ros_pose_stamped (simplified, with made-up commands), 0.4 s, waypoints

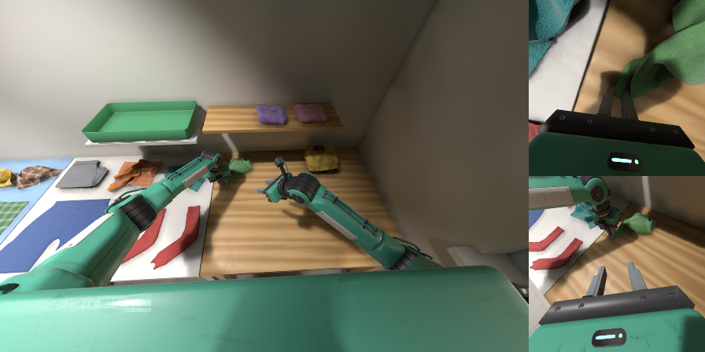R 523 -23 231, 52 54 -66, 71 -70 -1, 40. L 699 187 14, 4 -8 -100, 26 -96 9, 16. Base. Head -3 52. Camera 130 -4 794, 62 -3 -79, -5 -100 0
right_pose: {position: {x: 0.5227, y: -0.0231, z: 0.2306}, orientation: {x: -0.842, y: -0.351, z: -0.377, w: 0.161}}
right_gripper: {position: 0.0400}
left_pose: {position: {x: 0.6989, y: 0.1867, z: 0.0143}, orientation: {x: 0.990, y: 0.133, z: 0.013, w: 0.044}}
left_gripper: {position: 0.0159}
base: {forward: 0.0000, left: 0.0000, turn_left: 0.000}
head: {pan: -0.051, tilt: 0.900}

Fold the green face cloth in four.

right_pose: {position: {x: 0.5228, y: -0.0231, z: 0.2306}, orientation: {x: -0.842, y: -0.351, z: -0.377, w: 0.161}}
left_pose: {position: {x: 0.6992, y: 0.1845, z: 0.0113}, orientation: {x: 0.990, y: 0.133, z: 0.013, w: 0.043}}
left_gripper: {position: 0.0092}
base: {forward: 0.0001, left: 0.0000, turn_left: 0.000}
